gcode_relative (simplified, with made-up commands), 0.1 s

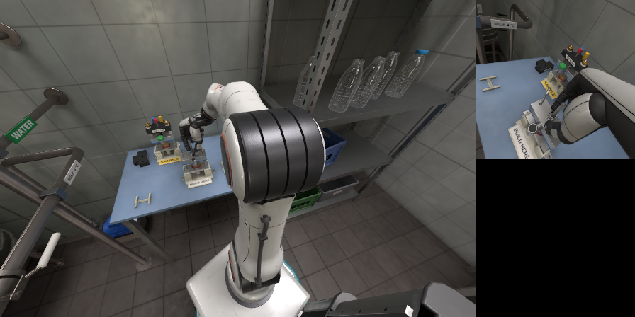R 557 -90 980, -5 20 -98, 97 23 0, 11, tips 21 43 176, 22 90 178, 9 61 105, -14 57 93, -31 56 84. Base. Camera 3 103 1461, 54 -46 -70, -65 -76 0

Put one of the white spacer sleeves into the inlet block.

G91 G1 X-0.3 Y0.1 Z11.6 A0.0 B0.0 C0.0 S22.7
M100 (thumb) 0.0 -2.5 0.0
M100 (index) 0.0 2.5 0.0
M100 (ring) 0.0 0.1 1.0
